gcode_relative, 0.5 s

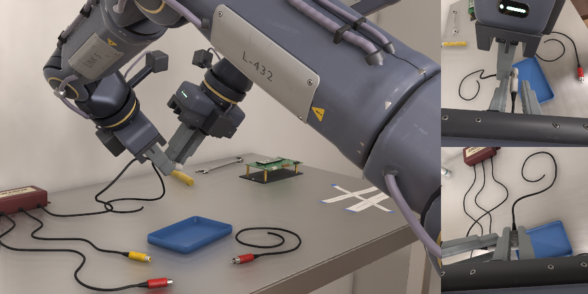R 674 -55 127, 47 27 -84, -7 -94 -34, 10. L 659 -17 131, 9 -73 -68, -92 20 -33, 20. Camera -54 620 361, 67 -72 -21, -73 -69 4

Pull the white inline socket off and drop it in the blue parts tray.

T1 G91 G1 X-0.8 Y-4.6 Z-2.2 A0.0 B0.0 C0.0 S0.0
T2 G91 G1 X0.0 Y0.0 Z0.0 A0.0 B0.0 C0.0 S0.0
